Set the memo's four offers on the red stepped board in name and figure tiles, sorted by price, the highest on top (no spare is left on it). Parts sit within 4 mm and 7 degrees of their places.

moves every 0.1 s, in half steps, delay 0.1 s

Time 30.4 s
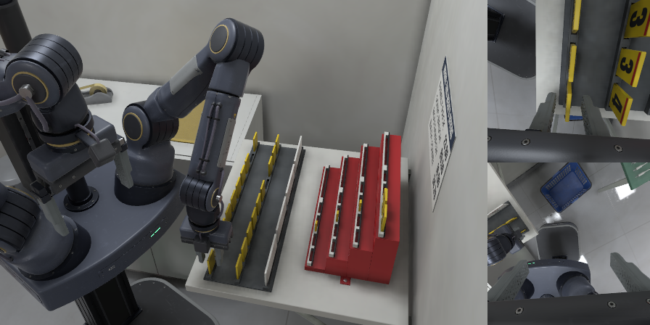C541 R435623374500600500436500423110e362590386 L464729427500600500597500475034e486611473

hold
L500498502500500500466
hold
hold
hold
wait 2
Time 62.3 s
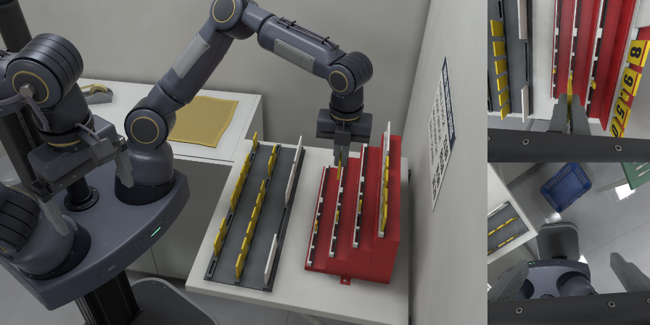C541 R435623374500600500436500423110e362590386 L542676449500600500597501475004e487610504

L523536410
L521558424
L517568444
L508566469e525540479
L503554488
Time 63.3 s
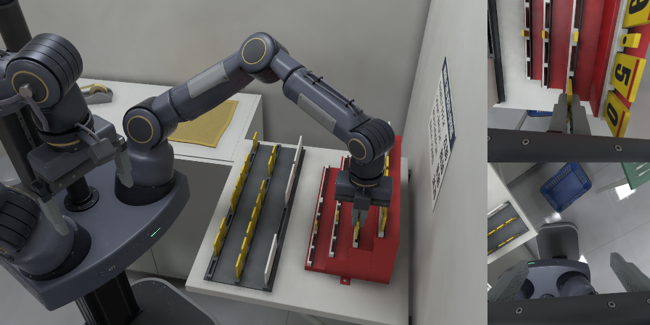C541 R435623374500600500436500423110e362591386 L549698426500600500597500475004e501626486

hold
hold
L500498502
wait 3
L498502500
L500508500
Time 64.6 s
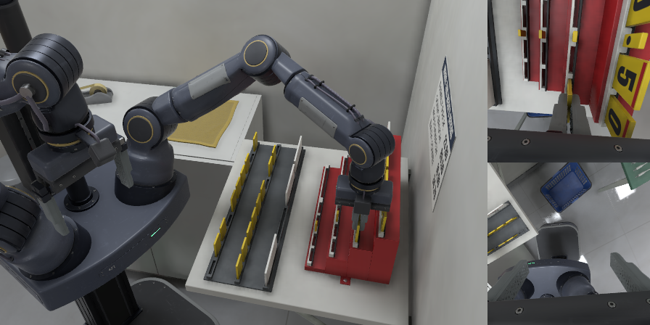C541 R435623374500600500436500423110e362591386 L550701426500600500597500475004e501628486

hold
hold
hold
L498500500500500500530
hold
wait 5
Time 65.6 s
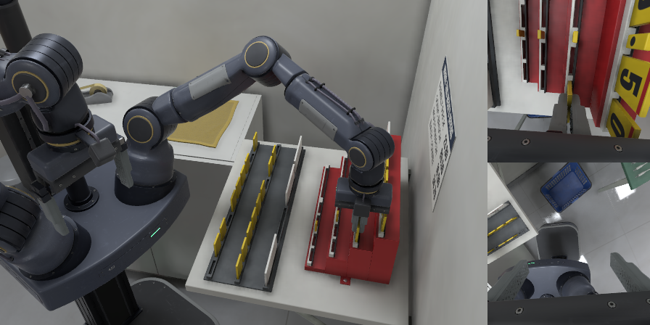C541 R435623374500600500436500423110e362591386 L550703426500600500597500475009e502628486

hold
hold
hold
L498492502
L498470502
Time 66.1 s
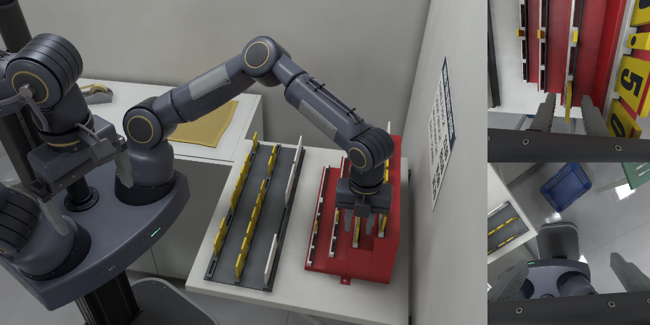C541 R435623374500600500436500423110e362591386 L550703426500600500597500475034e502628486

L496446503
L480430516
L462428532
L438450549
L418478560
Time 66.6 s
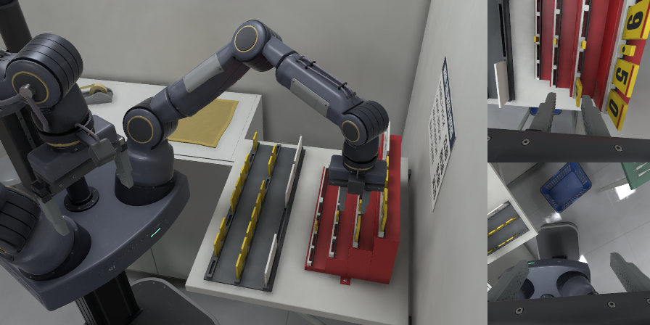C541 R435623374500600500436500423110e362591386 L544688430500600500597500475034e497621490

L408500563e445448572
L406512563
L406522561
L408528559
L408532559
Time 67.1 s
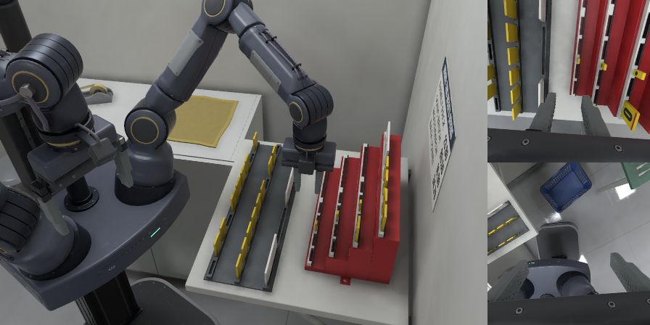C541 R435623374500600500436500423110e362591386 L520691447500600500597500475034e481606507

L410534558
L410538558
L411540556
L412544558
L414546558
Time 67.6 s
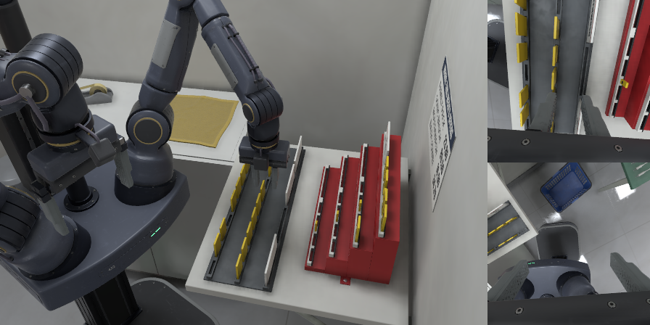C541 R435623374500600500436500423110e362591386 L497701462500600500597500476034e463596514

L416548558
L423550557
L438552547
L460548533
L479540520
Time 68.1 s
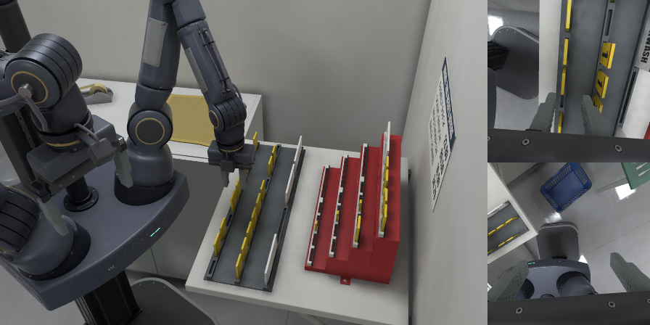C541 R434623374500600500436500423110e362591386 L478715476500600500597500475034e452593514

L493528507
L498514500
L498504500
hold
hold
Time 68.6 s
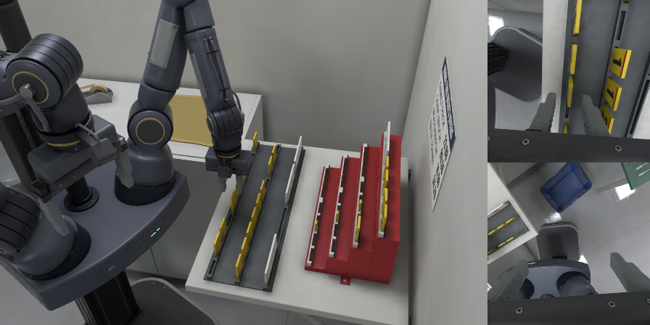C541 R435623374500600500436500423110e362591386 L477720478500600500597500476034e459595515

L500518500e531514508
L502536500e560528507
L502542500
L500534500
L496520500
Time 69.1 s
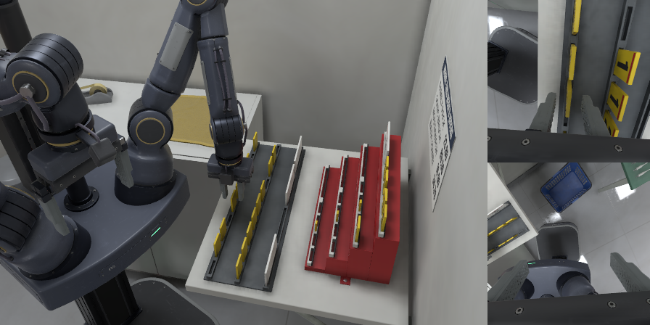C541 R435623374500600500436500423110e362591386 L477727477500600500597500475034e469600516

hold
hold
hold
L498498502498500500466
hold
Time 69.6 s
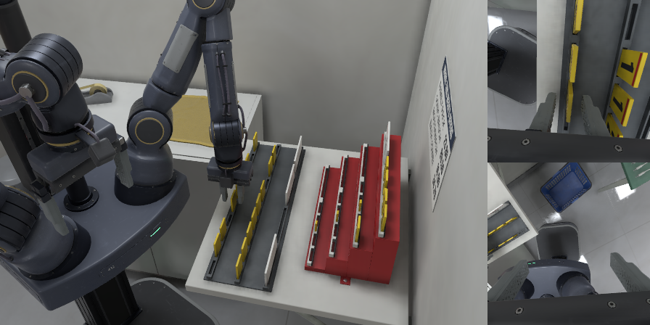C541 R435623374500600500436500423110e362591386 L477729477500600500597500475034e472602515

L498500502500500500500
hold
hold
hold
hold
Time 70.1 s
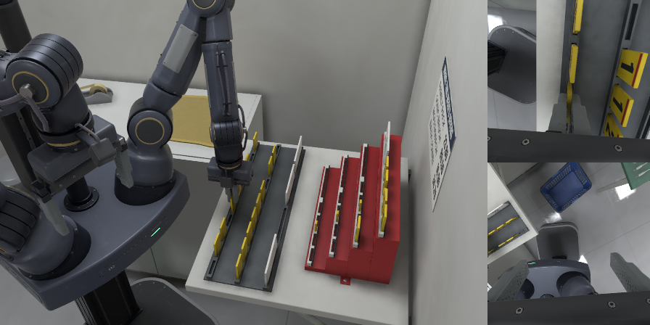C541 R435623374500600500436500423110e362591386 L477729477500600500597500475004e472602515

hold
L498494500
L500476502
L502456500
L513442494
L530434484
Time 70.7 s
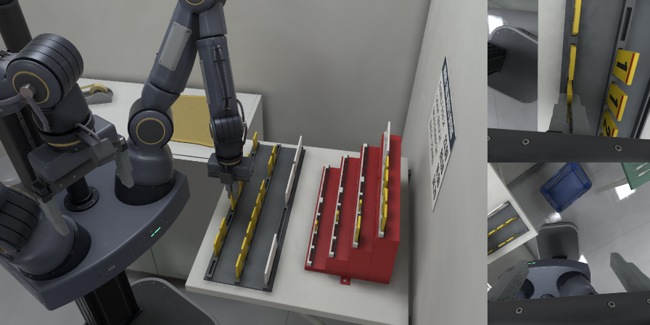C541 R435623374500600500436500423110e362591386 L477725478500600500597500476004e466598516

L550436470
L565438460
L574444455
L580448451
L583454450
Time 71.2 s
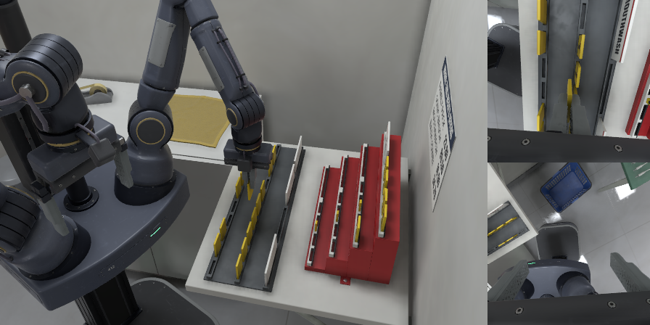C541 R435623374500600500436500423110e362591386 L491708469500600500597500475004e459595515

L583458450
L583462450
L585464448e568536484
L587470450e569540480
L589474450e568544472
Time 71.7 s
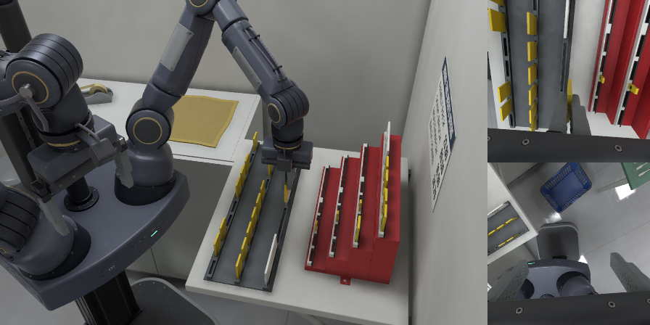C541 R435623374500600500436500423110e362590386 L514697455499600500597501475004e474602512

L589478450
L590482453
L592488457
L592494459
L579506467
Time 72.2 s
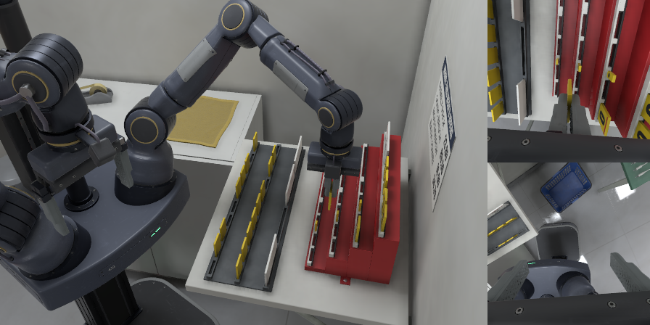C541 R435623374500600500436500423110e362590386 L539692442499600500597501475004e492615502

L559516479
L531522492
L508522497
L498514500
hold
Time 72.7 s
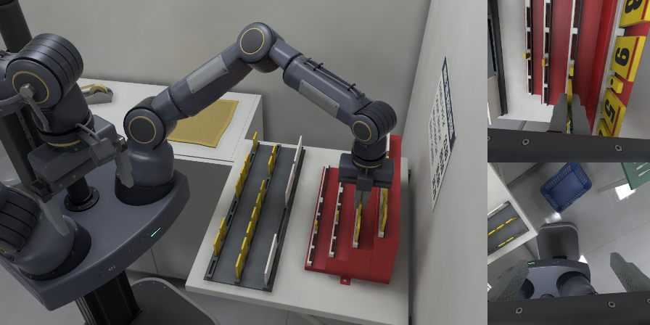C541 R435623374500600500436500423110e362590386 L552697437499600500597500475004e499624494

hold
hold
L500502502
L501508504
L501514506
L498516504
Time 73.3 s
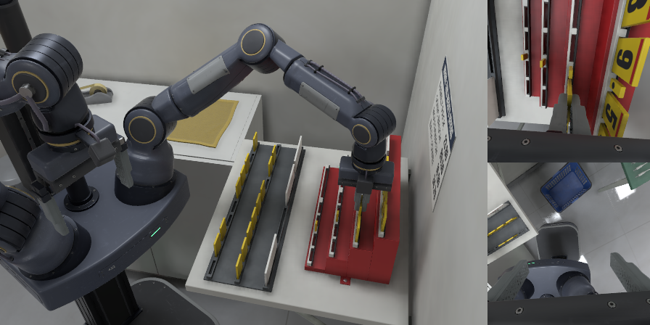C541 R435623374500600500436500423110e362590386 L553699437500600500597500475004e500625494

L498518502
L498518500
hold
L498502502
hold
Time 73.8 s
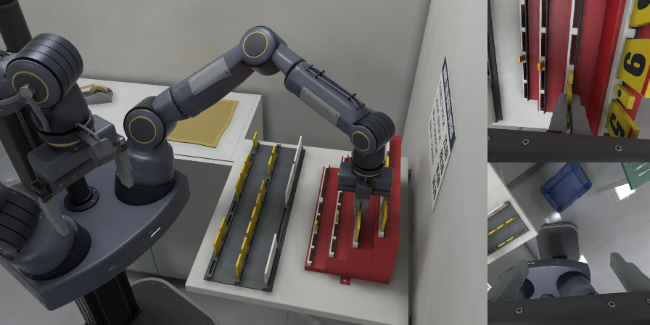C541 R435623374500600500436500423110e362590386 L553703437500600500597500475004e501626494

hold
L498498502500500500530
hold
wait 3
L498498500
hold
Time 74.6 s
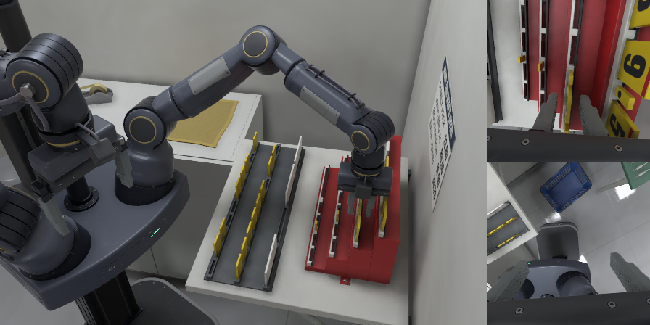C541 R435623374500600500436500423110e362590386 L553703438500600499597500475034e501626494

hold
L498484500
L498458500
L484438496e488480503
L461434489e479470506
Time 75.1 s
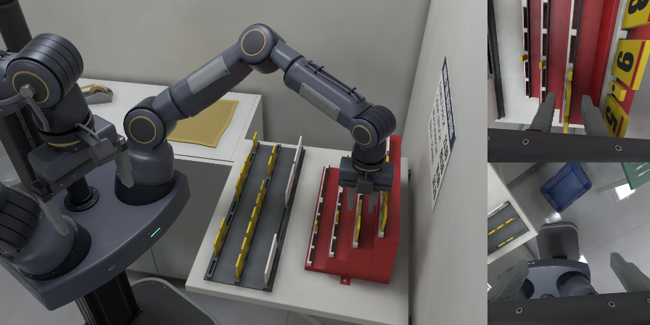C541 R435623374500600500436500423110e362590386 L553697437500600499597500476034e500625494

L435452484e473462509
L412478479e468460512
L398502477e468462514
L396516481e471468510
L399524484e477476507
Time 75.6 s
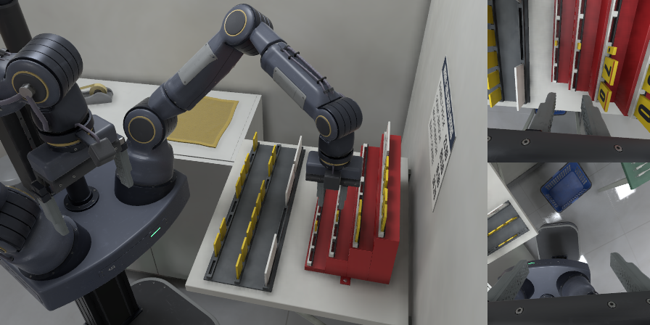C541 R435623374500600500436500423110e362591386 L532690433500600500597500475034e492615497

L401530484
L401536484
L401538484
L403542484
L403544484
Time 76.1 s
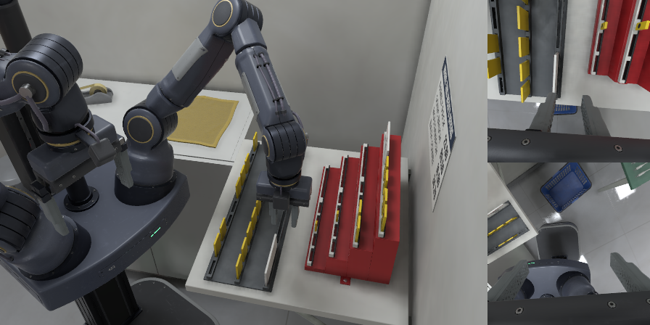C541 R435623374500600500436500423110e362591386 L506700428500600500597500475034e486609497

L405548484
L411550483
L424552483
L443550485
L465544490
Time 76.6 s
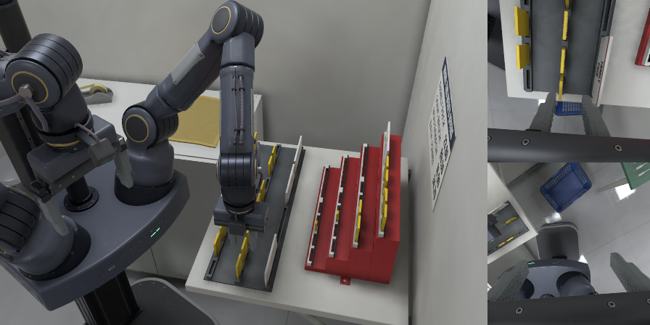C541 R435623374500600500436500423110e362591386 L484713424500600500597500475034e487609489

L484534496e519520478
L496520501
L500508502
hold
hold
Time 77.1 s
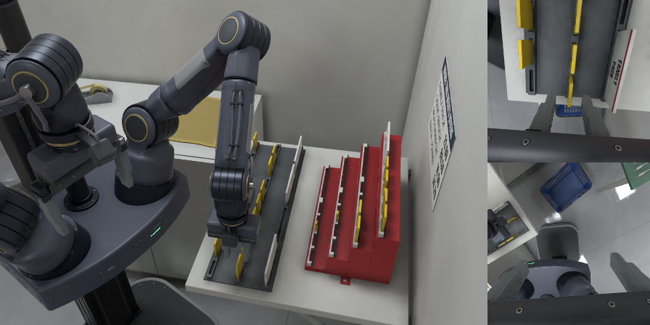C541 R435623374500600500436500423110e362590386 L481720423500600500597500475034e490612484

hold
hold
hold
L500500500
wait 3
L500518502
L502538502
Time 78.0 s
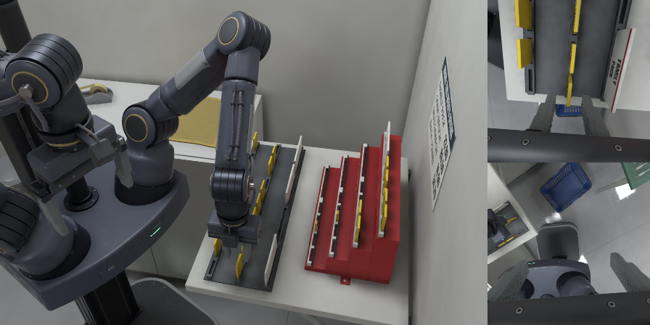C541 R435623374500600500436500423110e362590386 L481720423500600500597500475034e490613483

L500542502
L498536500
L498520502
hold
hold
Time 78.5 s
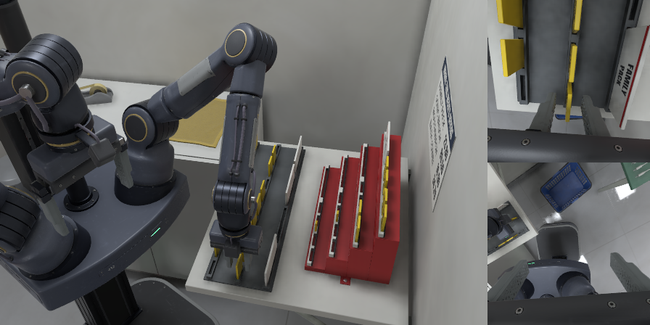C541 R435623374500600500436500423110e362590386 L481729423500600500597500475034e493617479

hold
L500500500500500500466
hold
hold
L498498502
hold
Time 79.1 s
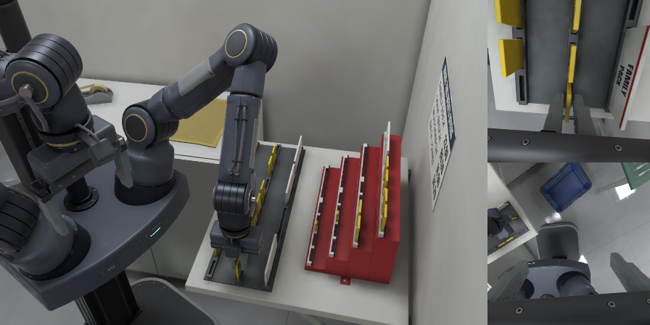C541 R435623374500600500436500423110e362590386 L481729423500600500597500475006e493617479

hold
L498496502
L498478502
L502456502
L512440501
L528432501
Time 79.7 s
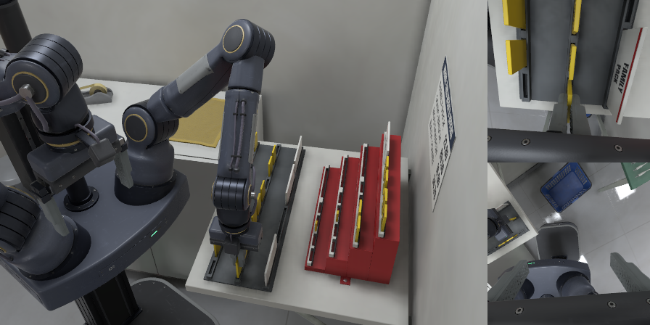C541 R435623374500600500436500423110e362590386 L482725423500600500597500475004e492615481

L549434510
L568438518
L579446528e494494548
L584452536e494498546
L583460542e495498540
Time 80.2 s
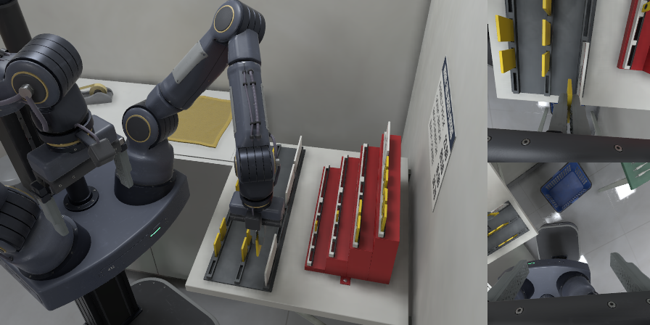C541 R435623374500600500436500423110e362590386 L496708426500600499597500475004e488610493

L581464544e496500534
L583466546e498502530
L581470548e501506524
L583474548e506510519
L585476549e510514515
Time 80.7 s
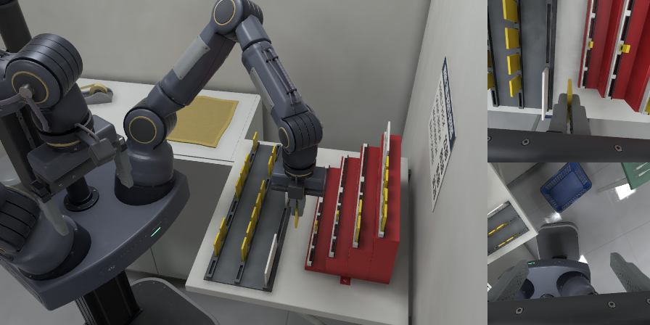C541 R435623374500600500436500423110e362590386 L519699438499600499597501475004e487610503

L587478547e517520512
L587482545
L590488541502500498500
L590492535
L578498522
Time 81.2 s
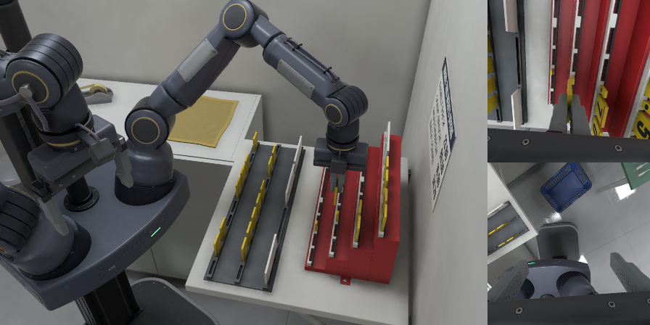C541 R435623374500600500436500423110e362591386 L543694450499600500597501475004e491615505

L561506512
L532516504
L508520501
L498512500
L496504500
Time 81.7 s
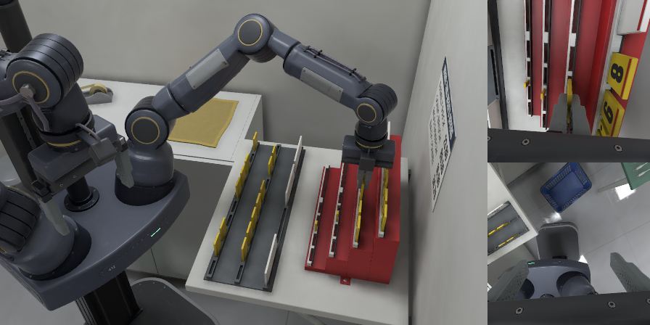C541 R435623374500600500436500423110e362591386 L557697453500600500597500475004e498623502

hold
hold
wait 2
L496496500
hold
hold
